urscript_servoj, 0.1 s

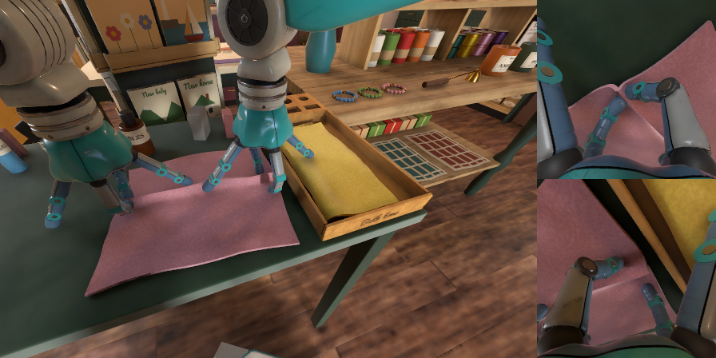R joints 85 2 -90 65 87 -71 -139, 408 86 15, 0 1 -100, -77 -64 0, 34, tips 0 -14 124, 95 0 110, 0 34 123, -94 0 110. L joints 33 61 -54 130 -121 90 109, 304 271 12, 0 0 -100, 77 64 0, 2, tips 0 7 117, 89 0 115, 0 -8 116, -88 0 115. Torso joints 453. Base. Head 13 43. Camera 157 19 250, 71 16 -69, 23 -97 0
servoj([1.4754, 0.0348, -1.5776, 1.1429, 1.5123, -1.2384, -2.4311]) # right
rq_move(186) # right
set_thumb([0.000, -0.014, 0.124]) # right
set_index([0.095, 0.000, 0.110]) # right
set_middle([0.000, 0.034, 0.123]) # right
set_ring([-0.094, 0.000, 0.110]) # right
servoj([0.5676, 1.0679, -0.9408, 2.2724, -2.1072, 1.5621, 1.8975]) # left
rq_move(252) # left
set_thumb([0.000, 0.007, 0.117]) # left
set_index([0.089, 0.000, 0.115]) # left
set_middle([0.000, -0.008, 0.116]) # left
set_ring([-0.088, 0.000, 0.115]) # left
set_torso([0.453])
set_base([0.000, 0.000, 0.0000])
set_head([0.2277, 0.7589])

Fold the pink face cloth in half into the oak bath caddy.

servoj([1.4717, 0.0351, -1.5806, 1.1423, 1.5096, -1.2352, -2.4319]) # right
rq_move(197) # right
set_thumb([0.000, -0.008, 0.123]) # right
set_index([0.097, 0.000, 0.108]) # right
set_middle([0.000, 0.033, 0.123]) # right
set_ring([-0.097, 0.000, 0.108]) # right
servoj([0.5649, 1.0644, -0.9441, 2.2647, -2.1127, 1.5576, 1.8929]) # left
rq_move(255) # left
set_thumb([0.000, -0.009, 0.108]) # left
set_index([0.083, 0.000, 0.118]) # left
set_middle([0.000, 0.012, 0.102]) # left
set_ring([-0.085, 0.000, 0.117]) # left
set_base([0.000, 0.000, 0.0003])
